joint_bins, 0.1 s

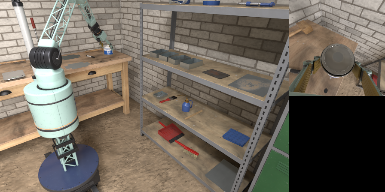R joints -46 48 90 121 -16 -105, 811 701 446, 54 24 -80, 41 -91 1, 104. Torso joints 168. Base. Camera -159 -1261 967, 54 70 -48, 79 -61 1

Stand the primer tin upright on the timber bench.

129 132 119 156 128 96 132 128 128 128 128
